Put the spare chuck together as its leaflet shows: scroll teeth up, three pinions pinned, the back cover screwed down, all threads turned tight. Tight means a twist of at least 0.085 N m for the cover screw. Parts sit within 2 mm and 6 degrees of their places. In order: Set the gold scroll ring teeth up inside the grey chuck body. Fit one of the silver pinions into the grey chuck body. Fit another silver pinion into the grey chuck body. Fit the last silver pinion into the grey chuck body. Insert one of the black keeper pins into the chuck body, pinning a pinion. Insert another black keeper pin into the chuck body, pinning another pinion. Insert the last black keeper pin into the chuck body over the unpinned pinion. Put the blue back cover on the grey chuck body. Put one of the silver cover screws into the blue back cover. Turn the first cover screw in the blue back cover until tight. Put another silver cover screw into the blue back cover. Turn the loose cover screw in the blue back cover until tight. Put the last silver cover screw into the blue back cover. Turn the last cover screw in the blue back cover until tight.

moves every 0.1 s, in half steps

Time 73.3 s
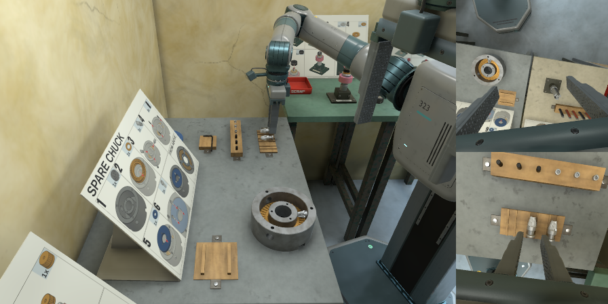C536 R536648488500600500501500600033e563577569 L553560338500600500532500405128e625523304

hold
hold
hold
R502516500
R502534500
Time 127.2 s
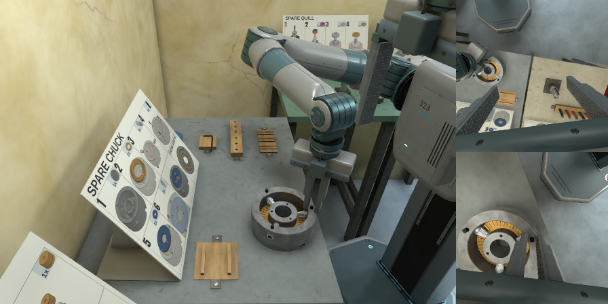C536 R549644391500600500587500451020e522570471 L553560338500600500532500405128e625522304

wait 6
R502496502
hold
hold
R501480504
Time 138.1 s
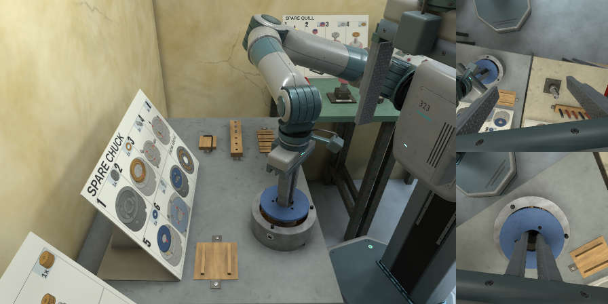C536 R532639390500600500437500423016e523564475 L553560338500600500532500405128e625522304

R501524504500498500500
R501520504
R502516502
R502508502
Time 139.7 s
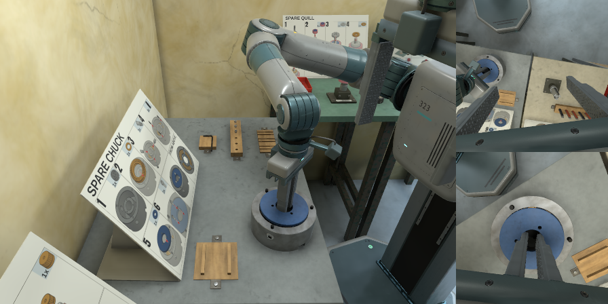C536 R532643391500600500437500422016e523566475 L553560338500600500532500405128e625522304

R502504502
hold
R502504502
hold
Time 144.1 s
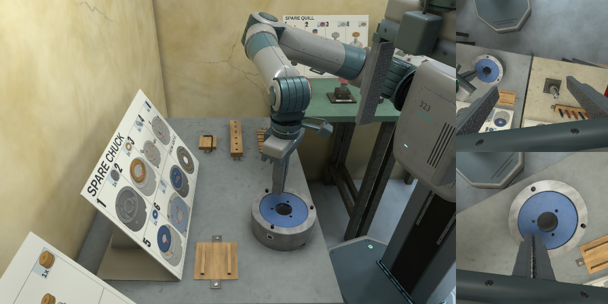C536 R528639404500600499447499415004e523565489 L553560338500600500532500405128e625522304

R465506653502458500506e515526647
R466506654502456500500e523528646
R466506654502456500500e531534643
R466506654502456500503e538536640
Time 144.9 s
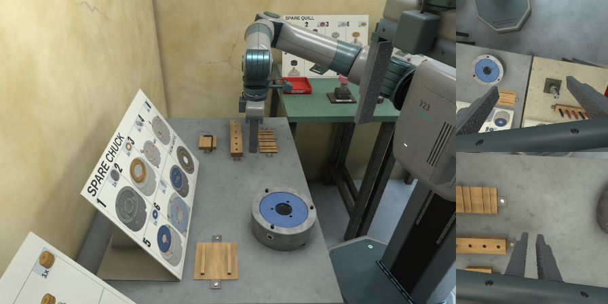C536 R515641452500600499493499400016e534576536 L553560338500600500532500405128e625522304

R465506653502456500505e571534613
R465506651500456500500e571536601
R467506650500456502500e574536594
R468510644502458502500e571534583
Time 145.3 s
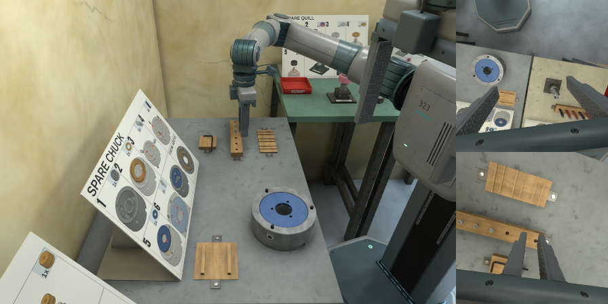C536 R509643477501600499517499401021e545581554 L553560338500600500532500405128e625522304

R471516634502462502500e562534568
R478526600502472500500e543528544
R487534563502482500503e529524530
R496528529e512512512
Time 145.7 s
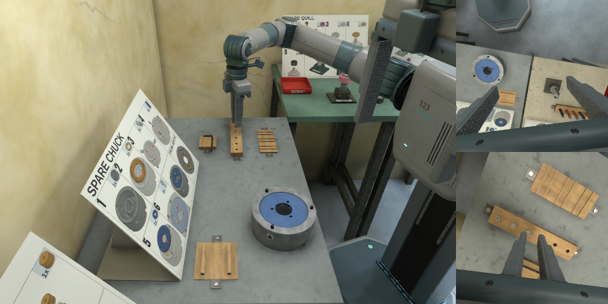C536 R505646495501600499534499406021e554586563 L553560339500600500532500405128e625522304

R499516510
hold
hold
hold
hold
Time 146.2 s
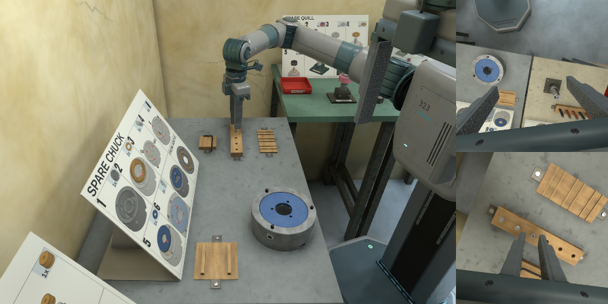C536 R504649496500600500536500407024e555587564 L553560338500600500532500405128e625522304

hold
hold
hold
R503496495
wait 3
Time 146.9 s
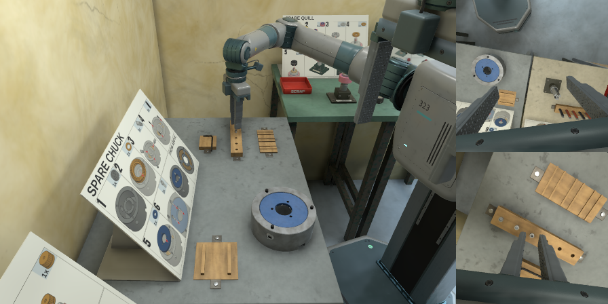C536 R504649496500600500536500407024e555587564 L553560338500600500532500405128e625522304

hold
R502510500
R502522500
R502532500
R502534500
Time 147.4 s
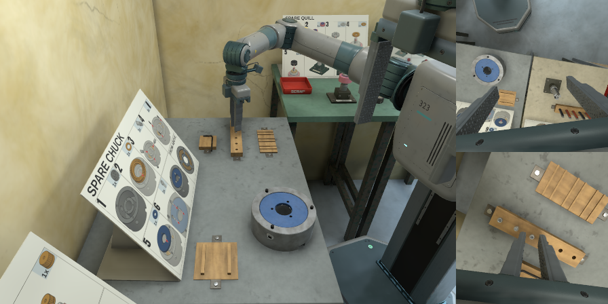C536 R504651496501600500536500407024e555588564 L553560338500600500532500405128e625522304

R502526498
hold
hold
hold
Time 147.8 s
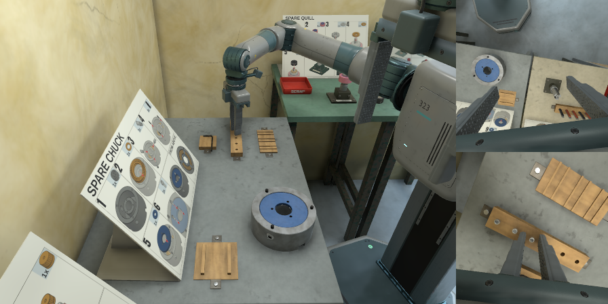C536 R504655496500600500536500407024e555589564 L553560338500600500532500405128e625522304

R502498500500498502476
hold
hold
R504496499500500500500
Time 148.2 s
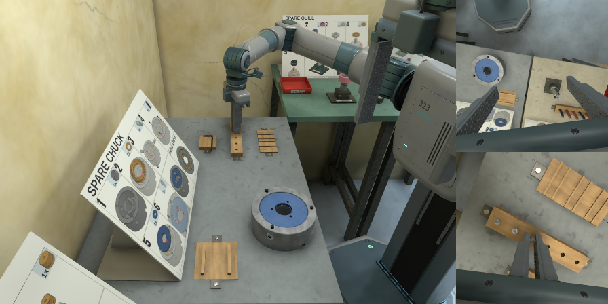C536 R504655496500600500536500407009e555589564 L553560338500600500532500405128e625522304

hold
hold
R502498498
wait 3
R502478500
R504456497
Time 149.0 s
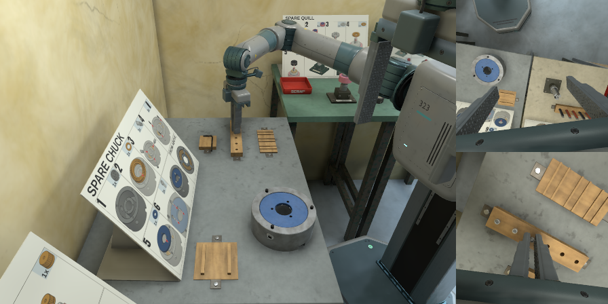C536 R504654496500600500536500407009e555589564 L553560338500600500532500405128e625522304

R506424485500496500500
R509406464500490500500
R515416425500480500500e457458454
R520440388500468500500e437454430
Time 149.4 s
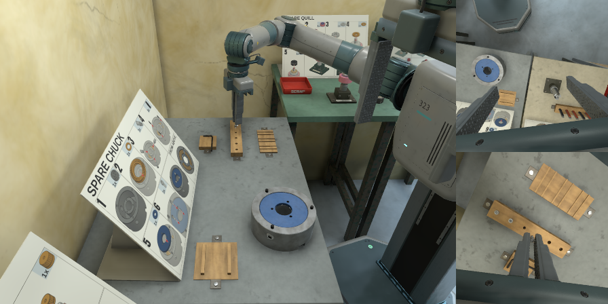C536 R506641489500600500542500409009e552585561 L553560339500600500532500405128e625522304

R526466359500462500500
R528480346500458500500
R532486342500456500500
R532490344500456500500e423472384
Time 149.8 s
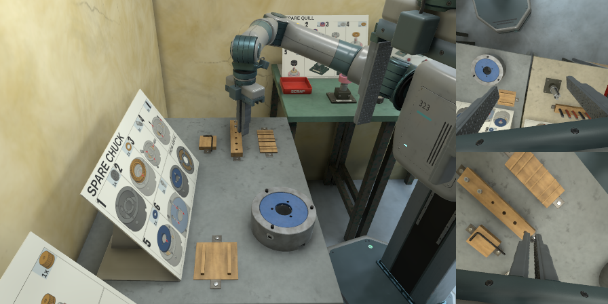C536 R510638465500600501562501421009e540578547 L553560338500600500532500405128e625522304

R532490344498456500500e428472377
R532492344498456500500e433474370
R530490342498456500500e438478363
R532492342498456500500e445480358
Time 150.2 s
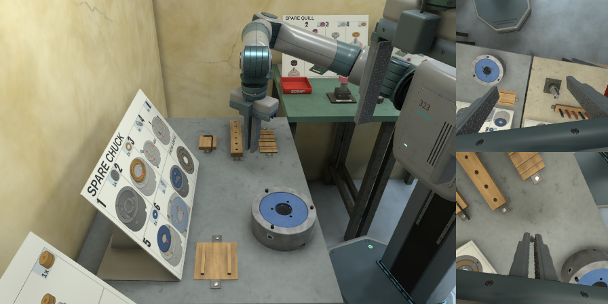C536 R515637440500600501579501439009e529574526 L553560338500600500532500405128e625522304

R532490342498456500500
R532490342498456500500
R530490344498456500500
R530492346500456500500e476494346
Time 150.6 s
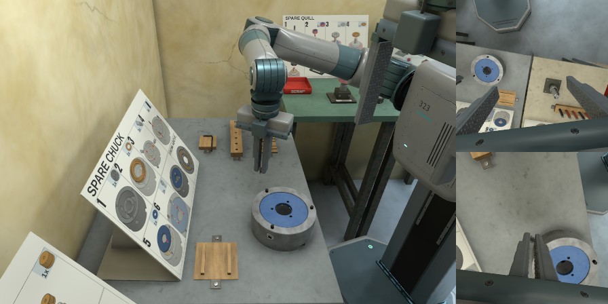C536 R520635415500600500592500460009e523571502 L553560338500600500532500405128e625522304

R529492350498458500500e485496351
R528494361498460500500e494494359
R523506392498470500500e497506393
R516516429498480500500
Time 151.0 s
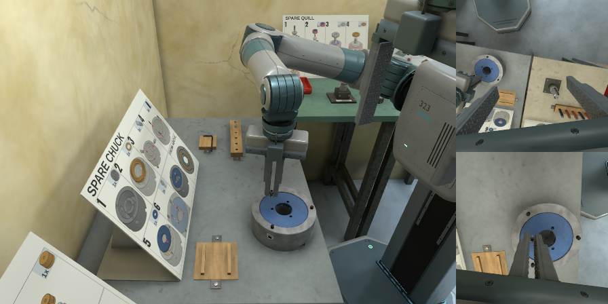C536 R524635395500600501598500478009e521570480 L553560338500600500532500405128e625522304

R507518465498488500500
hold
R502504498
hold
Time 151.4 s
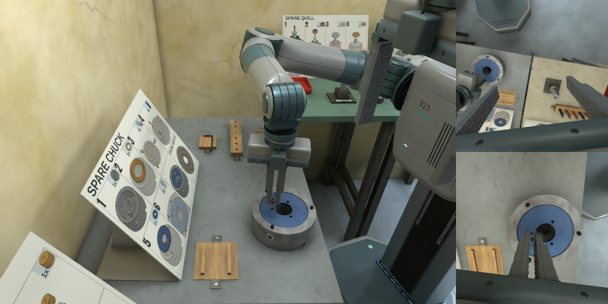C536 R525637390500600500599500483009e521572475 L553560338500600500532500405128e625522304

hold
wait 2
R501498504
R501498506
hold
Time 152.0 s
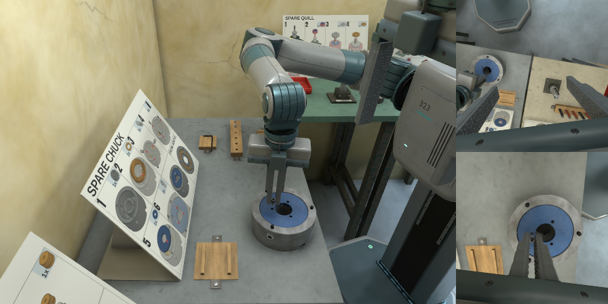C536 R525637391500600500599500483009e521572475 L553560338500600500532500405128e625522304

hold
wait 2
R502502502
R502506502
R500510502
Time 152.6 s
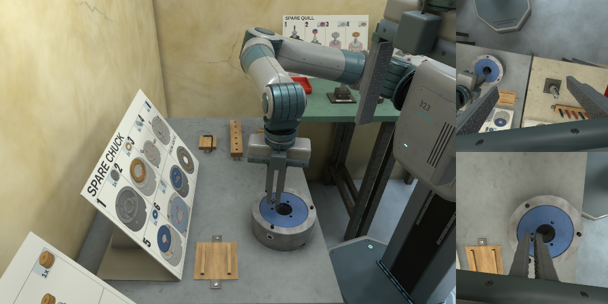C536 R525638391500600500599500483009e521572476 L553560338500600500532500405128e625522304

R500512502
R500514502
R502514502
R502514502
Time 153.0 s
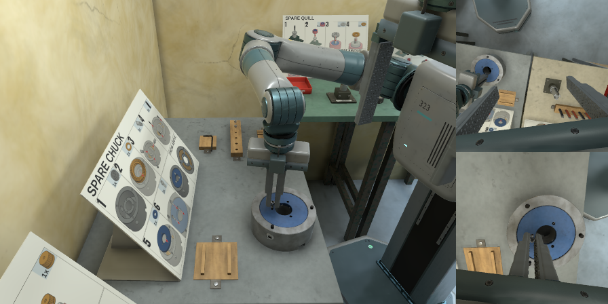C536 R524640391500600500599500483009e521574476 L553560338500600500532500405128e625522304

R502514502
R502514502
R502514502
R502512502
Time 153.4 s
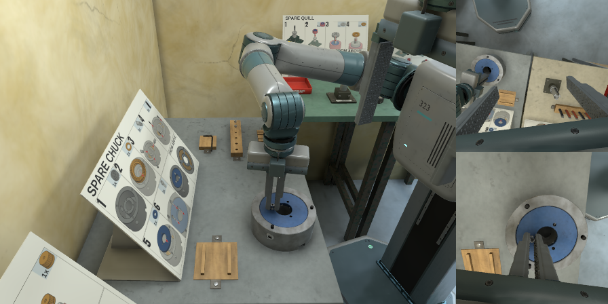C536 R525643391500600500599500483009e520575476 L553560338500600500532500405128e625522304

hold
hold
hold
R503500504500550502500
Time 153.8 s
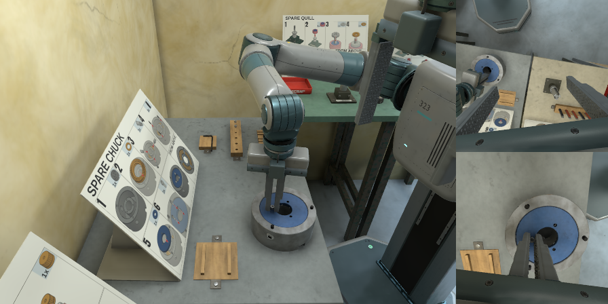C536 R525644391500600500599500483009e520576476 L553560338500600500532500405128e625522304

R503500504500598500500e504486497
R503502504500638500500
R502502502500652500500
R502502502500656500500e507472495
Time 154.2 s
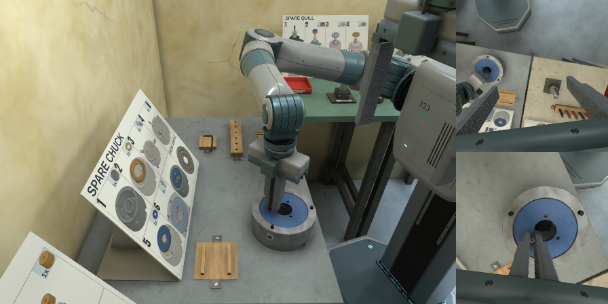C536 R525644391500600500571500430009e521573476 L553560338500600500532500405128e625522304

R502502502500656500500
R502502502500658500500
R502502502500658500500
R502502502500658498500e508474497
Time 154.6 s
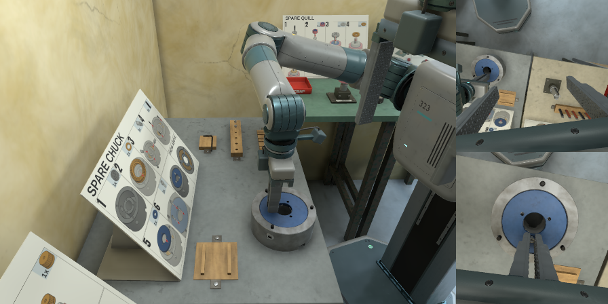C536 R525644391499600500503500400009e522568475 L553560338500600500532500405128e625522304

R502502502500658500500
R503502504500658500500
R503500504500658500500e511466494
R503500504500658500500
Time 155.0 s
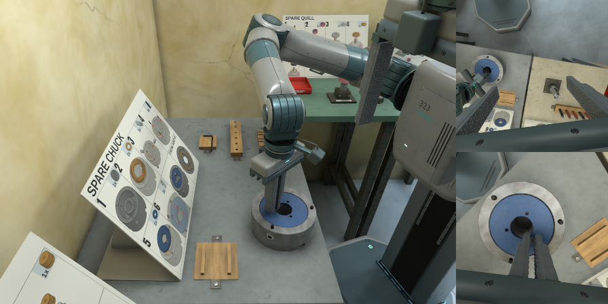C536 R525644391500600500418500442009e524563475 L553560338500600500532500405128e625522304

R503500504500658500500
R503500504500658500500e517462490
R503500504500658500500
R503500504500658500500
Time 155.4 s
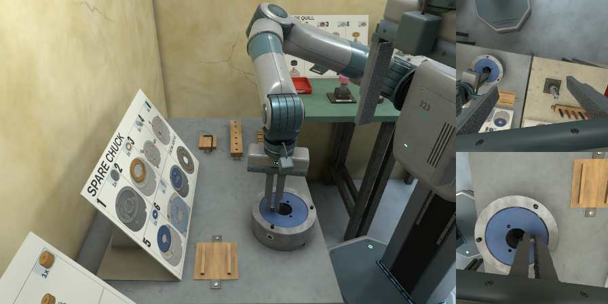C536 R524644391500600500403500525009e526556474 L553560338500600500532500405128e625522304

R503500504500658500500e522456483
R503500504500658500500
R503500504500658500500
R503500504500658500500
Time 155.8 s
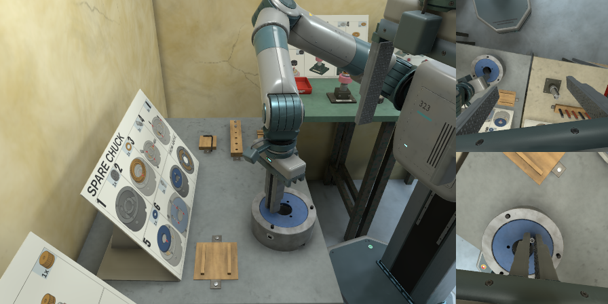C536 R524644391500600499457501590009e530549472 L553560338500600500532500405128e625522304

R503500504502658500500e530452469
R503500504502658500500
R502500502502658500500
R502500502500658500500
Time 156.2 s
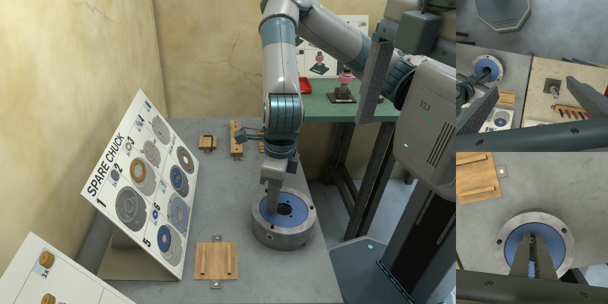C536 R524644391500600500542500591009e535541468 L553560338500600500532500405128e625522304

R502500502500642500500
R503500504500560500500
R503500504500466500510e490514501
R503500504500390500508
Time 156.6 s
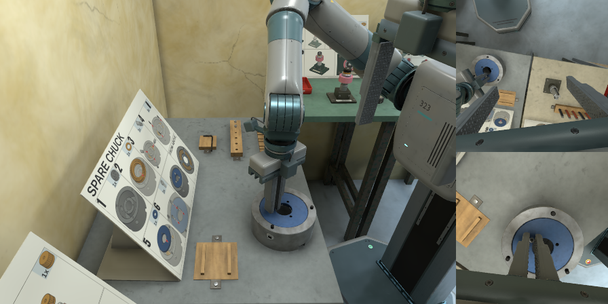C536 R525644391500600500578500562019e539536465 L553560338500600500532500405128e625522304

R500498502500356500500
R500496502500344500500
R500496502500342500500
R500496502500342500500
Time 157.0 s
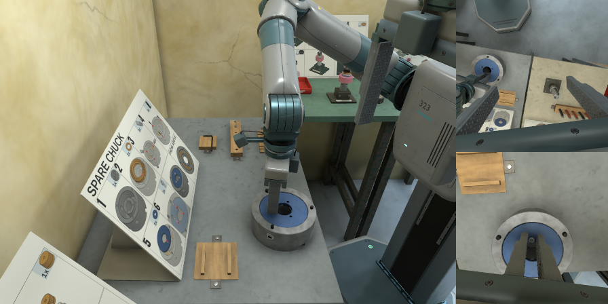C536 R525644391500600500508500600017e533544469 L553560338500600500532500405128e625522304

R500496502500342500500e470552518
R500496502500340500500
R500496502498340500500
R502498502498340500500
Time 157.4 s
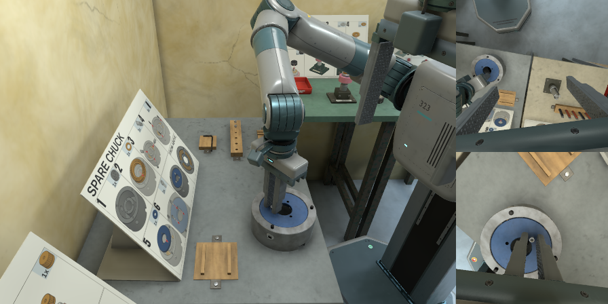C536 R525644391500600500428500570017e528552472 L553560338500600500532500405128e625522304

R502498502500342500500e479546511
R500498502500342500500
R500498502500342500500
R502498502500340500500e484540504
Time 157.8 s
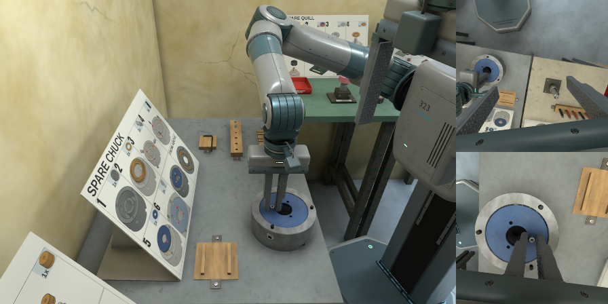C536 R524643391500600500401500489017e525559474 L553560338500600500532500405128e625522304

R502498502500340500500
R502498502500340500500
R500498502500342500500
R500500502500342500500e488538502
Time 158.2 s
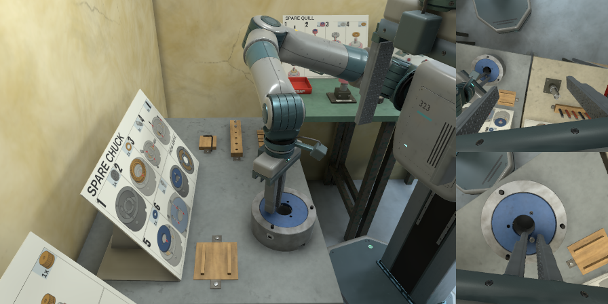C536 R525643391500600500445500416017e523566475 L553560338500600500532500405128e625522304

R500498502500342500500
R503500504500342500500
R502498502500344500500e492530499
R502498502500348500500
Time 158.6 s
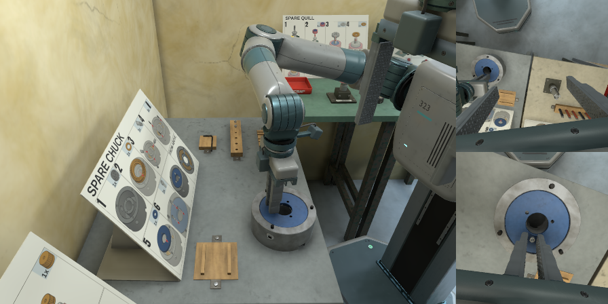C536 R524643391500600500529500404017e521571476 L553560338500600500532500405128e625522304

R502498502500348500500
R502498502500348500500
R502500502500352500483e495524497
R502498502500416500500
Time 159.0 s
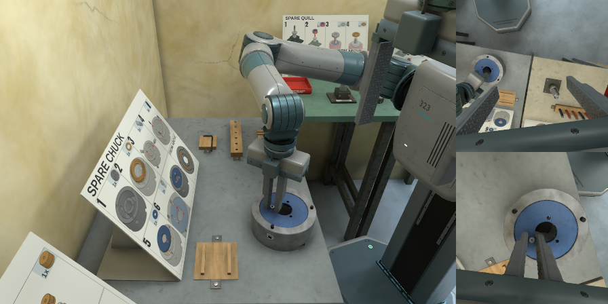C536 R525643391500600500590500457009e520575476 L553560338500600500532500405128e625522304

R500498502500506500500
R502498502500586502500
R502498502500630502500
R500498502500646500500e506476497
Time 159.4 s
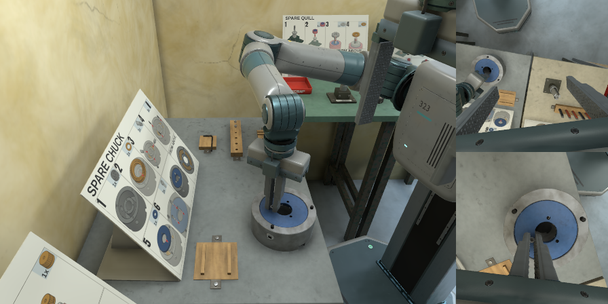C536 R525643391500600500580500439009e521574476 L553560338500600500532500405128e625522304

R500498502500650500500
R500498502500652500500
R500498502500652500500
R500498502500652500500e508472497
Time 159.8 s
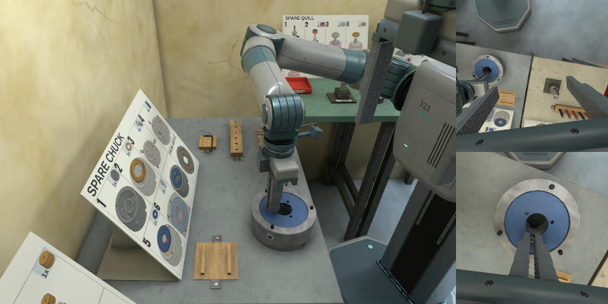C536 R525643391500600500509500400009e522570475 L553560338500600500532500405128e625522304

R500498502500654502500
R500498502500656502500
R500498502500658502500e511466494
R501498504500660500500
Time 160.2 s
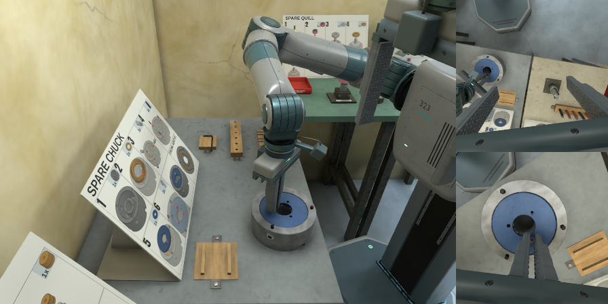C536 R525643391500600500439500421009e523565475 L553560338500600500532500405128e625522304

R501498504500660500500e515460492
R501498504500660500500
R501498504500658502500
R503498504500658502500
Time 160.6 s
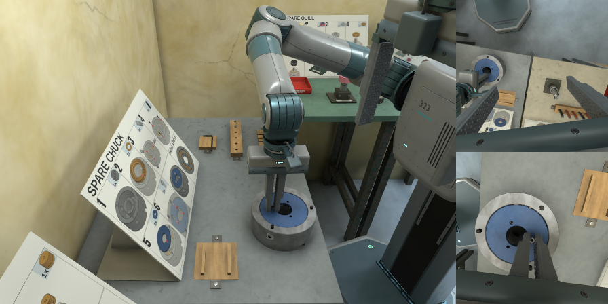C536 R525643391500600500400500508009e526558474 L553560338500600500532500405128e625522304

R503498504500658500500e520458485
R503498504500660500500
R503498504500660500500
R503498504502660500500
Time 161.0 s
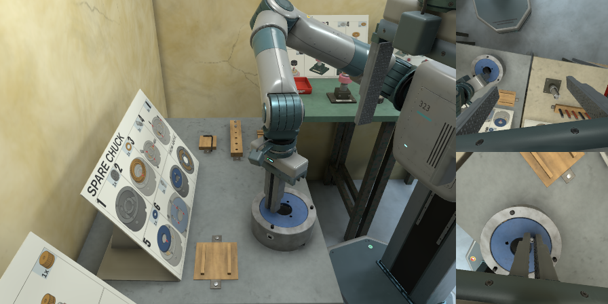C536 R524643391500600499443501582009e529551472 L553560338500600500532500405128e625522304

R503498504502660500500e529452474
R503498504502658500500
R503498504500658500500
R503498504500658500500
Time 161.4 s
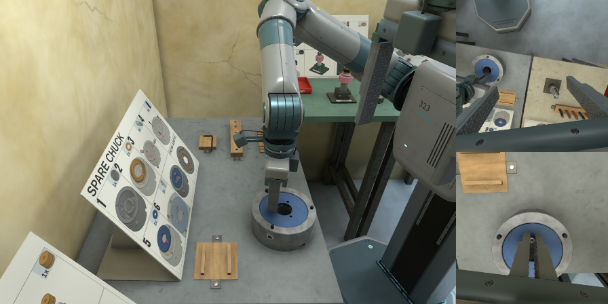C536 R524644391500600500527500596009e534543469 L553560338500600500532500405128e625522304

R503498504500660500500e541448462
R502498502502642500500
R502498502502596500500
hold
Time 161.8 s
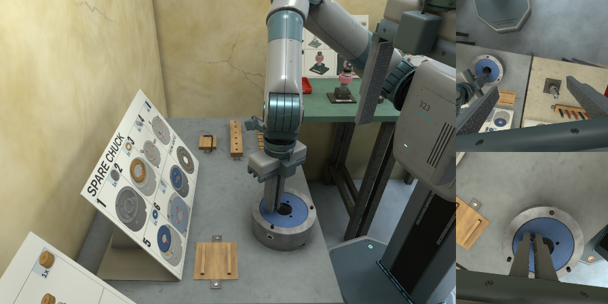C536 R524644391500600500587500549009e540535464 L553560338500600500532500405128e625522304

R502498502500518500500
hold
hold
hold
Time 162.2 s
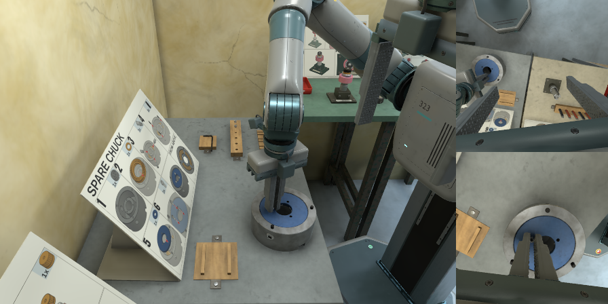C536 R524644391500600500591500542009e541534463 L553560338500600500532500405128e625522304

R502498502500450500510
R502498502500402500509
R502498502500362500500
R501498504498348500500
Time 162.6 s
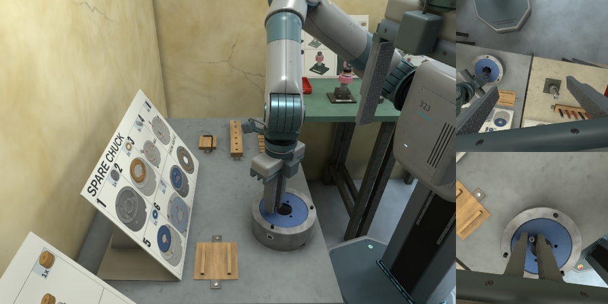C536 R525643391500600500567500574018e538538466 L553560338500600500532500405128e625522304

R500498502498342500500
R501498504500342500500e463556526
R500498502500342500500
R500498502500342500500
